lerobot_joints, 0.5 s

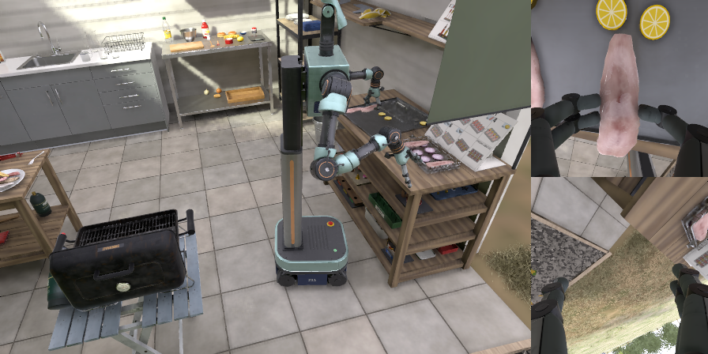R joints -19 33 136 19 -78 -33, 428 -296 962, 57 0 -82, 46 83 32, 126, tips 0 -75 146, 12 74 147, -12 74 147. L joints 6 51 84 50 -92 114, 435 539 892, 0 0 -100, 49 -87 0, 40, tips 0 29 130, 12 -27 131, -12 -29 131. Torso joints 784. Base. Camera -144 -1565 1870, -6 81 -58, 100 3 -6
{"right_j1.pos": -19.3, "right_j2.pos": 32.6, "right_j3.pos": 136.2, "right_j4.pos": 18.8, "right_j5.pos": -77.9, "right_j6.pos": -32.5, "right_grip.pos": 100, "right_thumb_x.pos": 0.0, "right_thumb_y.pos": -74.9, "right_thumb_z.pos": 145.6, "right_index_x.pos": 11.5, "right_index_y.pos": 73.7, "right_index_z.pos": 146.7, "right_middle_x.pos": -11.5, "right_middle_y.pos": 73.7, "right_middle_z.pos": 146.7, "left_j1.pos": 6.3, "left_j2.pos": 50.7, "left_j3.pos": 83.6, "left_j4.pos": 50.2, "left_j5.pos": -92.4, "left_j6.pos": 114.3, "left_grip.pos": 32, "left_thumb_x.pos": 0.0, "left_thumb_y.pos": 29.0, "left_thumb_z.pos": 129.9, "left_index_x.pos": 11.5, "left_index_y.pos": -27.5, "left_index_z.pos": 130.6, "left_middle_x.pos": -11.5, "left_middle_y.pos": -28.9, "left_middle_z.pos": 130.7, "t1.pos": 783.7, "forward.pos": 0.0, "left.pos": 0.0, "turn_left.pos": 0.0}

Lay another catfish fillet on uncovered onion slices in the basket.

{"right_j1.pos": -19.4, "right_j2.pos": 33.2, "right_j3.pos": 136.0, "right_j4.pos": 19.1, "right_j5.pos": -77.5, "right_j6.pos": -32.1, "right_grip.pos": 100, "right_thumb_x.pos": 0.0, "right_thumb_y.pos": -74.9, "right_thumb_z.pos": 145.6, "right_index_x.pos": 11.5, "right_index_y.pos": 73.6, "right_index_z.pos": 146.8, "right_middle_x.pos": -11.5, "right_middle_y.pos": 73.6, "right_middle_z.pos": 146.8, "left_j1.pos": 6.3, "left_j2.pos": 50.6, "left_j3.pos": 83.9, "left_j4.pos": 50.1, "left_j5.pos": -92.6, "left_j6.pos": 114.5, "left_grip.pos": 20, "left_thumb_x.pos": 0.0, "left_thumb_y.pos": 23.6, "left_thumb_z.pos": 127.6, "left_index_x.pos": 11.5, "left_index_y.pos": -23.2, "left_index_z.pos": 129.5, "left_middle_x.pos": -11.5, "left_middle_y.pos": -24.5, "left_middle_z.pos": 129.6, "t1.pos": 783.7, "forward.pos": 31.6, "left.pos": -77.8, "turn_left.pos": -4.1}
